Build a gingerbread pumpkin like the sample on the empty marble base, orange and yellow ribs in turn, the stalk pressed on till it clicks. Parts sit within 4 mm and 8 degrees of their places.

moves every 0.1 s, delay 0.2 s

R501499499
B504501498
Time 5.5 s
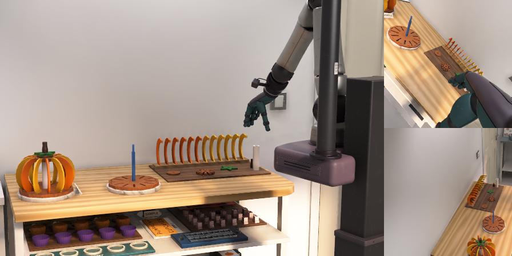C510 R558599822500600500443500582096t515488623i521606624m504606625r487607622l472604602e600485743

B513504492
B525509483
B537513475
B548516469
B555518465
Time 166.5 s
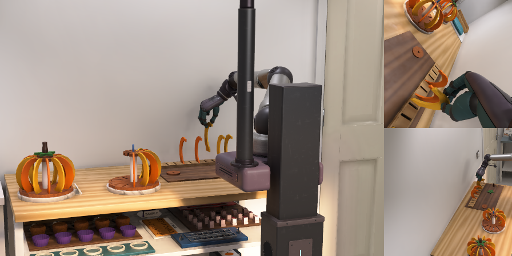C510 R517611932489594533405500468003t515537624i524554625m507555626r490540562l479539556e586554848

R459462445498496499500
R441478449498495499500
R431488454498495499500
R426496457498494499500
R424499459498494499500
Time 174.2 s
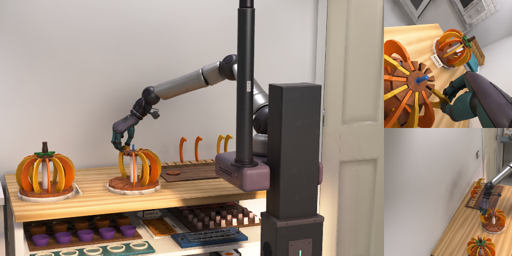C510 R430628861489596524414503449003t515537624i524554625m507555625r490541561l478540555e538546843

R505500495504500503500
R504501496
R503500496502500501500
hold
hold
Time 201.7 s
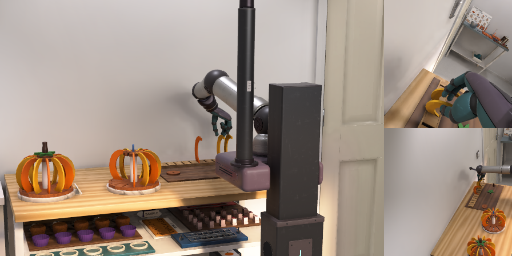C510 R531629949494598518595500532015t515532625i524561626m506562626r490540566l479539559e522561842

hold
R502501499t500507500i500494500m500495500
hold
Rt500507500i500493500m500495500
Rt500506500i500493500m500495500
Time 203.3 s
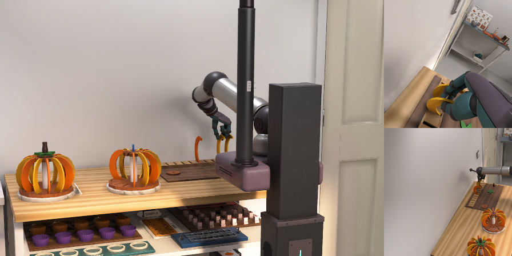C510 R531632949494598518595500532003t515538624i524556626m506556625r490541562l478540556e522562842

R506453484500486500500
R505446476499480500500
R497445465499475499500
R487451455498471499500
R473463447498469499500
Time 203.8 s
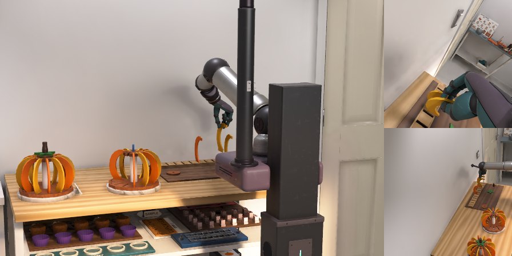C510 R532614944491598516588500548003t515538624i524556625m506556625r490541562l478540556e522541831

R464474443499469499500
R457483440499469499500e515455447
R453489439499470499500e516462451
R452491439499471499500e518467455
R451492440499471499500
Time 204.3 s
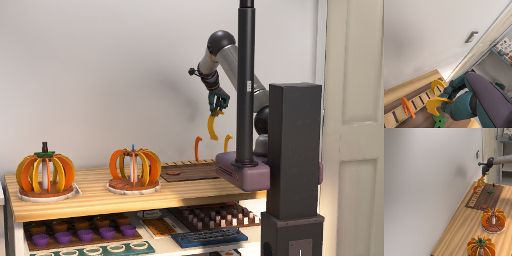C510 R519601922487599510560500580003t515538624i524556625m506556625r490541562l478540556e527519808

R451492440499471498500
R451492440499471498500
R451492439499471499500
R451492439499471499500
R451492439499471499500
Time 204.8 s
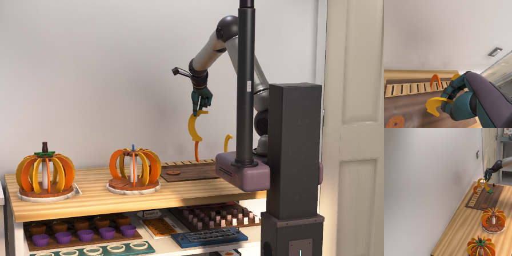C510 R499598898487599503523500597003t515538624i524556625m506556625r490541562l478540556e535509793

R451491440500471499500
R451491440500471499500
R451492439500472499500
R451492439500472499500
R451492439500471498500
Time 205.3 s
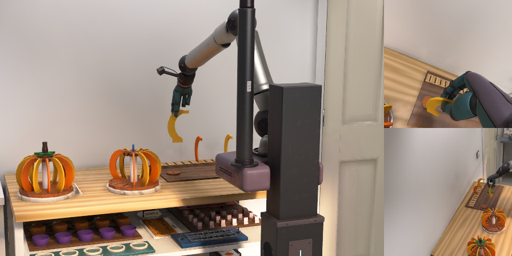C510 R480595875488599499486500599003t515538624i524556625m506556625r490541562l478540556e541505785

R451492440499471498500
R451491440499471497500
R450491440499471498500
R450492439499471498500t500504499r499500499
R450493439499471499500
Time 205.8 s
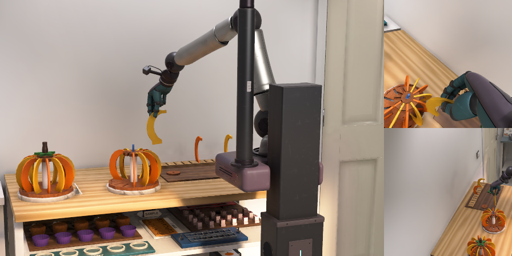C510 R458592849494600494445502583003t515538624i524556625m506556625r490541562l478540556e544504782

R451496439500471499500
R453506443501471501500
R458520451502473502500
R472542471502479503500
R486559491501486502500
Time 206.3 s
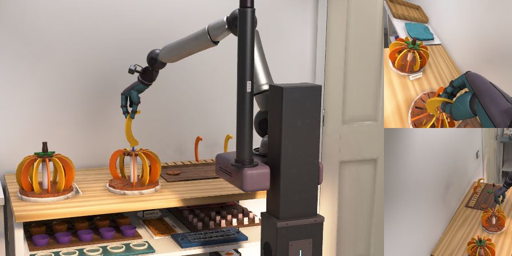C510 R437591824499600493416503554003t515538624i524556625m506556625r490541561l478540556e538506785

R499567507
R506563514
R507551513
R507539511
R505529507
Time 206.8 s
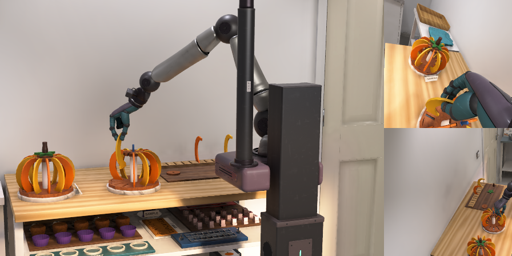C510 R432614822498600494408501540003t515538624i524556625m506556625r490541561l478540556e528512795

R504523504
R503514502t501504499m500497498
hold
hold
hold
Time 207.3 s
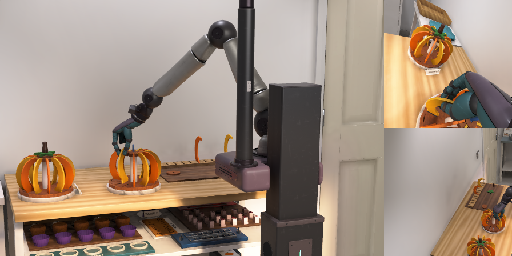C510 R434625825498600494408501540003t515538624i524556625m506555625r490541561l478540556e525515798

R501501499501498499500
R500503499501498498500
R500503499501498498500
R500502500
R502502500
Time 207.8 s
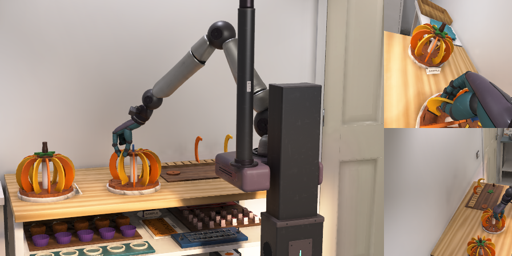C510 R434626825499600494408501539003t515538624i524556625m506555625r490541561l478540556e524516798

hold
R502502500m500499500
R501502499
R501502499
R501502499
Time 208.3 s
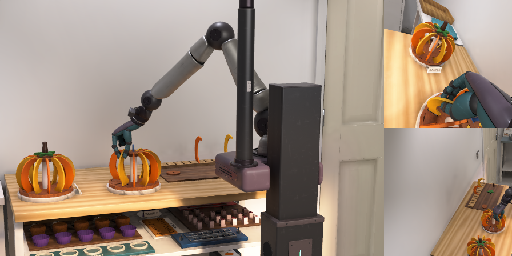C510 R434627825500600495408502538003t515538624i524556625m506556625r490541561l478540556e523516799

hold
hold
hold
hold
R502499499500501500500
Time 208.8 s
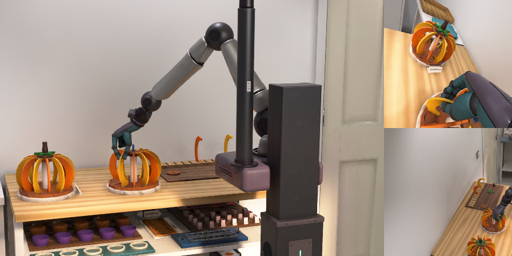C510 R434628825500600495408502538003t515538624i524556625m507556625r490541561l478540556e523517799

R502499499500502501500
R502499500499502502500
R502499502498501502500
R503500503496500502500
R504500505496500502500
R503500504496500502500
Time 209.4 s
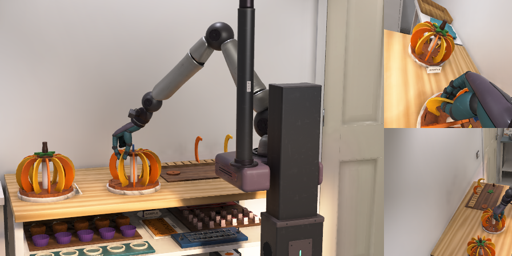C510 R434628826498600493408501540003t515538624i524556625m507556625r490541561l478540556e523517800

R503499503497500502500
R502499502
R502499501
R502499500499500500500
hold
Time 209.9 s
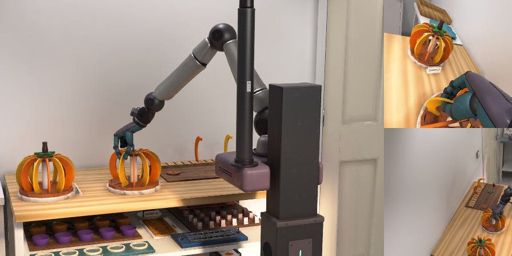C510 R434629827496599489408501540003t515538624i524556625m507556625r490541561l478540556e526518805

hold
hold
R502502500499500501500
R502504501
R502505502499500502500
R502504502499500501500t501503499i500498499
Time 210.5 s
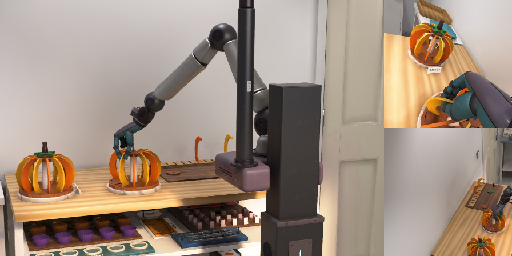C510 R434629827496599488408501540003t515538624i524556625m507556625r490541561l478540556e526518806

R502502501499500501500t500501500i500499500m500499500
Rt500499500i500501500m500501500
Rt500497500i500503500m500503500
Ri500503500m500503500
hold
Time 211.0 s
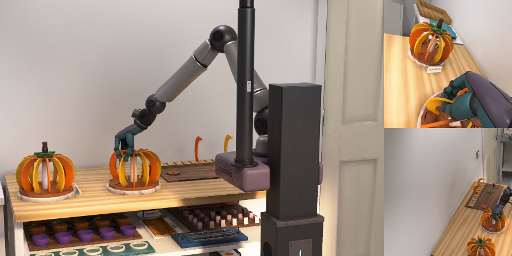C510 R435630828495599486408501540005t515536625i524556626m507557625r490541561l478540556e527519809

Rr500500502l500500501
Rl500500502
Ri499500500
Rr500500502
Rr500500502l501500501
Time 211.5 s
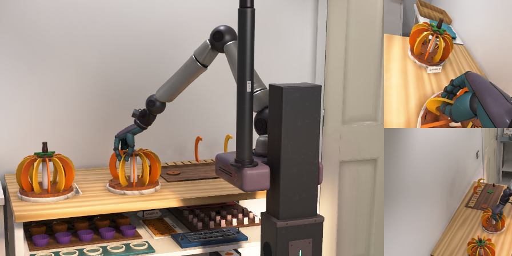C510 R435630828495599486408501540010t515535624i524559626m507559625r490541563l478540557e527519809

hold
Rr500500502
R501493499l500499501
R501482499500501500500
R501468499499504497500t500498500i500502500m500502500
R500457500496508492500
R501454502494512488500t500498500l501500500
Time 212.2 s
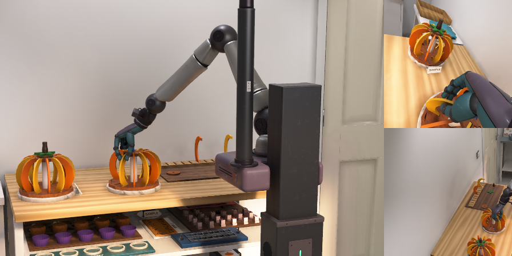C510 R435629828495599486408501540010t515535624i523559626m507559625r490541566l478539559e527518808

R503456506494517486500
R511464517497523489500
R522474532501529493500
R532484545504534498500
R538493555506536502500
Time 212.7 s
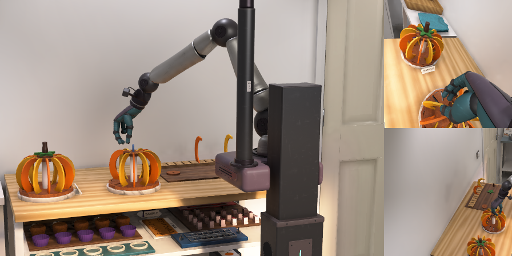C510 R436612831506598480421517559014t515532624i523561626m507561626r490541566l479539559e528512795

R541500559507536505500
R542505560507536507500
R542506560508535508500
R542507560508535509500
R542507560507535507500
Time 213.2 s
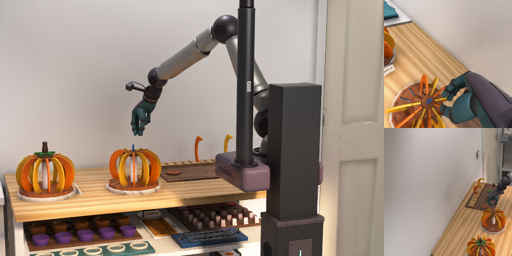C510 R451610853493599487458509591014t515532625i523561626m507561626r490541566l479539559e527511788

R542507561504535505500
R542508562502535502500
R542507563501536501500
R542507563501536500500
R541507562501536500500
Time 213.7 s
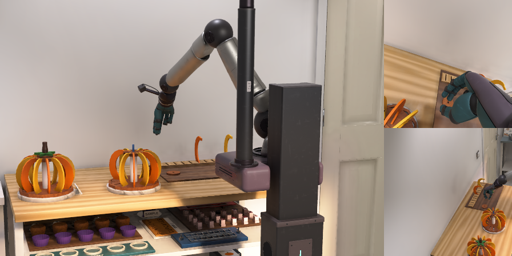C510 R467613879483599500506501600014t515532625i523561626m507561626r490541566l479539559e517517789

R541508562501535500500
R541508562501535501500
R541508562501535501500
R541508562501535501500
R541508562501535500500
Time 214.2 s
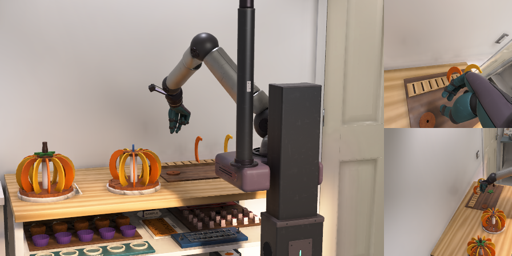C510 R481616903484598508549501587014t515532625i523561626m507561626r490541566l479539559e509527799

R540507561501534500500
R537507556501532500500
R532507548501527500500
R526508538501522500500
R520510528501516500500
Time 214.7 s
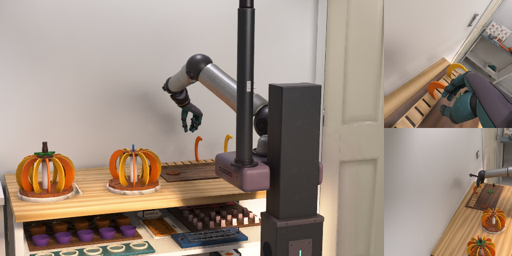C510 R497620929490598516584500554014t515532625i523561626m507561626r490541566l479539559e506547821

R513510518500510501500
R508507509500505501500
hold
hold
hold
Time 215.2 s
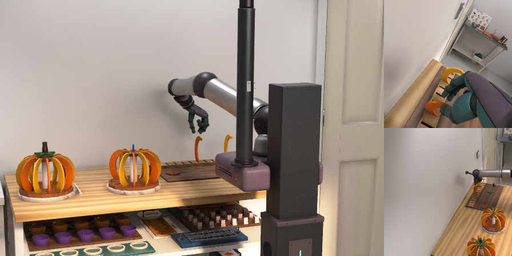C510 R505624940494598518594500533014t515532625i523561626m507561626r490541566l479539559e512563836

hold
R502508499
R503516498501501500500
R502522497
R502522498
R502516498500500500500
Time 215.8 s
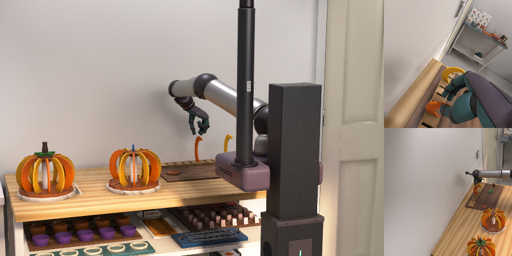C510 R505627940494598518595500532014t515532625i523561626m507561626r490541566l479539559e512564836

R502509499
hold
R501500499t500506500i500494500m500494500
hold
Rt500506500i500494500m500494500
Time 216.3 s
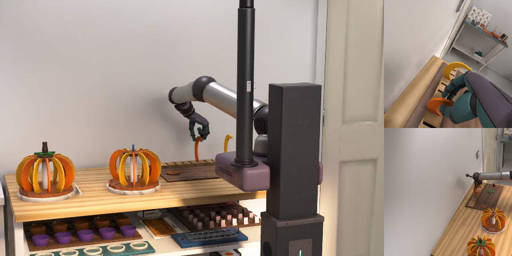C510 R505632940494598518595500532014t515532625i524561626m507561626r490541566l479539559e511566836

Rt500505500i500494500m500494500
Rt500503499i500498499m500498499r500500499
Rt500504498r500500498l500500498
Rr500500497
Rr500500497l500500498
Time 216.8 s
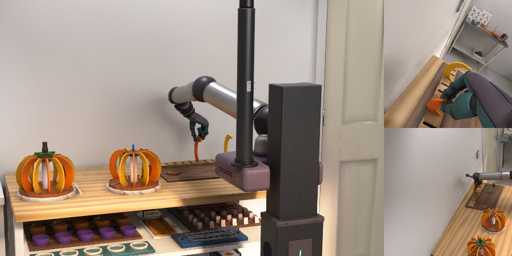C510 R505632940494598518595500532003t515536625i524554626m507555626r490541566l479539559e511566836

Rt501504499r500500497l500500498
hold
hold
R501489498
R500480496500499500500
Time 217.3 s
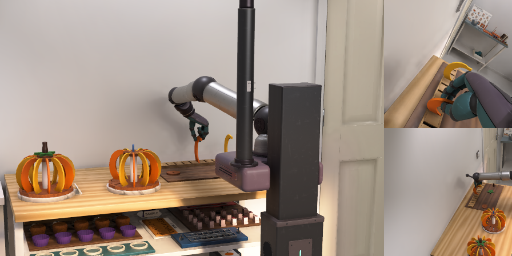C510 R505632940494598518595500532003t515537624i524555625m507555626r490540562l478539556e511566836

R494474490500496500500
R488474481499493500500
R478475469499489500500
R469476458499485499500
R462476448499482499500
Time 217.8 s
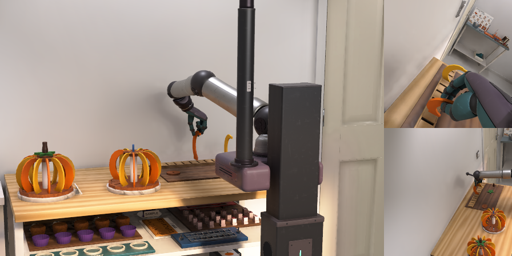C510 R501624935493598517592500538003t515537624i524556625m507556626r490540562l478539556e508557830

R458475442499480499500
R456475440499479499500
R455475439499479499500
R455475439499478499500
R454474439499478499500
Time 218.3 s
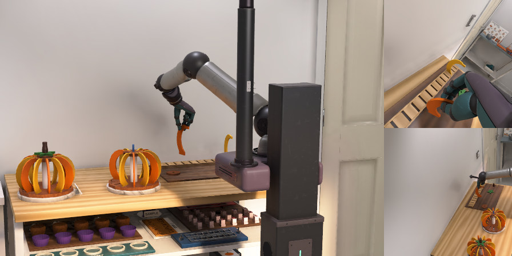C510 R484614913490598514579499562003t515537624i524556625m507556626r490540562l478539556e502539807

R454474439498478499500
R454474439498478499500
R454474439499478499500
R454474439499479499500
R455474439499479499500
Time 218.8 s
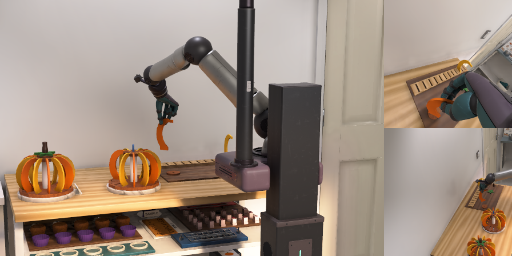C510 R467605891488599509558500581003t515537624i524556625m507556626r490540562l478539556e504529792

R455474439499479499500
R454474439499478499500
R454474439499478499500
R454474439499478499500
R454474439500478499500
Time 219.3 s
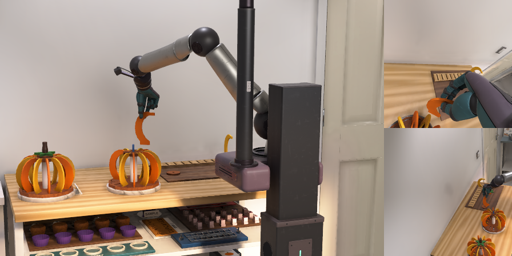C510 R445594863488599504529500596003t515537624i524556625m507556626r490540562l478539556e510520776

R454474439500478499500
R455477439500477499500
R456486441500474498500
R461501445500471498500
R473525459500470498500
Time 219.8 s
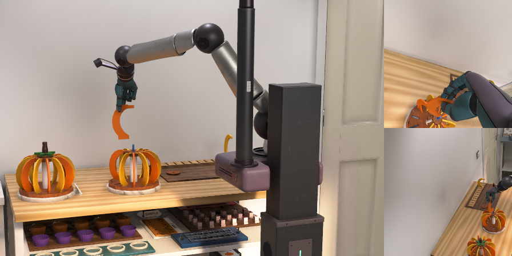C510 R426585839489599500497500600003t515537624i524556625m507556626r490540562l478539556e513517770

R488548474500470499500
R502564492500472499500
R511571503500475499500
R515567508500479499500
R515559509500483500500
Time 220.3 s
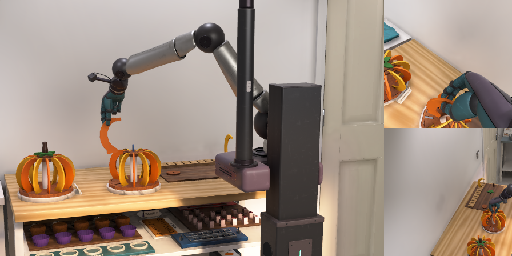C510 R420599828493600497460500592003t515537624i524556625m507556626r490540562l478539556e513517770

R512546507500488500500
R509535505500492500500
R507526503500495500500
R505522501500496500500
R503514501
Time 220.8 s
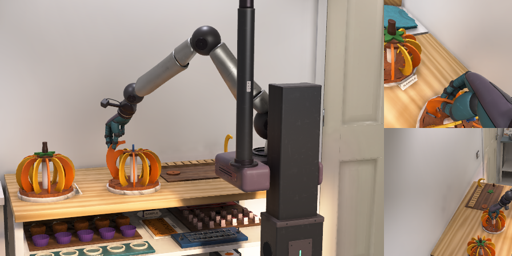C510 R424622832495600496442500581003t515537624i524556625m507556626r490540562l478539556e510520777

hold
R502502500
hold
hold
hold
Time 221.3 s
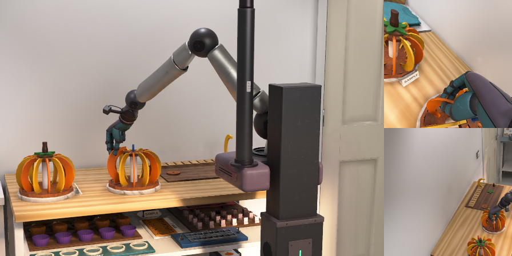C510 R425626832495600495440500580003t515537624i524556625m507556626r490540562l478539556e509521778

R501500499502500500500
R501501499503500500500
R501502499503500499500
R501502499
hold
R501501499
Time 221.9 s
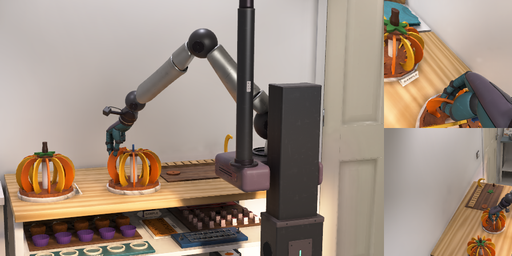C510 R425626832495600498440499580003t515537624i524556625m507556626r490540562l478539556e507522776

R501501499
R501502500
R501502500
R502502500
hold
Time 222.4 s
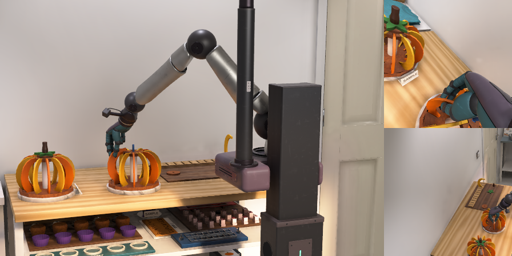C510 R425627832496600498440499580003t515537624i524556625m507556626r490540562l478539556e507523776

hold
hold
R501500499500500502500
R502500498500500503500i499498499m499497498l501501500
R503499499499499504500
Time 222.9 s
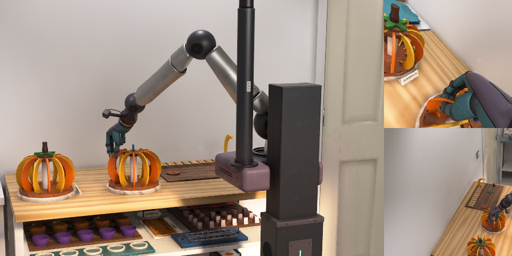C510 R425628832495600498440499580003t515537624i524556625m507556626r490540562l478539556e506523776

R504499501498500505500
R505499502497500505500
R505500502497500504500
R505499502498500504500m500499500
R505500503498500503500
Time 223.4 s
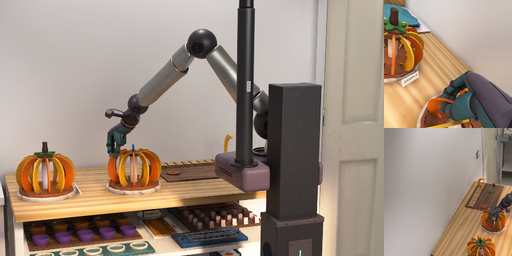C510 R425628832490599496440497580003t515537624i523556625m506555625r490541562l479540556e508522777

hold
hold
hold
hold
R500499499501498499500
